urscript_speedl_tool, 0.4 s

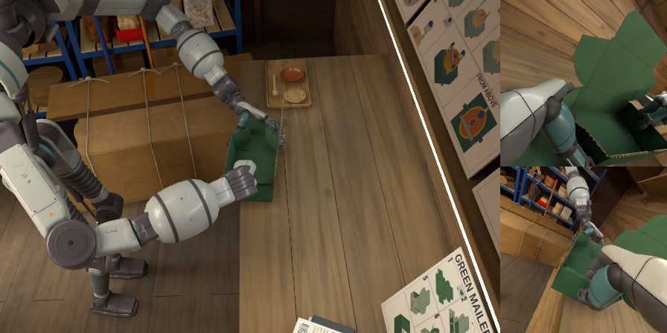R -81 1223 1051, 3 99 16, 16 -16 97, 0, tips 22 47 151, 25 71 153, 9 55 81. L -50 1243 1272, -6 49 -87, -100 0 7, 119, tips 19 29 142, 29 -147 143, 6 -145 146. Base. Camera 1278, -4 73 68, 100 5 0

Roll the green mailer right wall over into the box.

speedl(in_tool([0.001, -0.005, 0.029, 0.00, 0.00, 0.00]), a=5) # right
rq_move(255) # right
set_thumb([-0.004, -0.037, 0.020]) # right
set_index([-0.009, 0.036, 0.018]) # right
set_middle([0.000, 0.003, -0.001]) # right
speedl(in_tool([0.000, 0.000, 0.000, 0.00, 0.00, 0.00]), a=5) # left
rq_move(0) # left
set_thumb([0.000, 0.000, 0.000]) # left
set_index([0.000, 0.000, 0.000]) # left
set_middle([0.000, 0.000, 0.000]) # left
set_base([0.000, 0.000, 0.000])
